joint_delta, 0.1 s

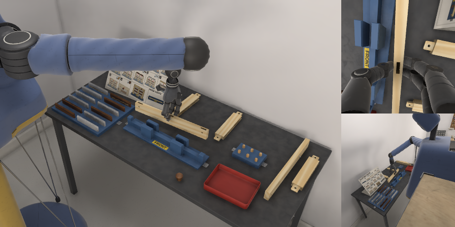R joints 91 52 -120 102 -63 -3 132, 680 -395 84, -7 0 -100, 99 11 -7, 16, tips 0 -19 176, 15 19 178, -15 19 178. Torso joints 803. Base. Camera -500 -1289 1331, 61 46 -64, 61 -80 0

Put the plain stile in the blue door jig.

R534498492517484519347485t500524488i500479491m500479491 T506 B500500500
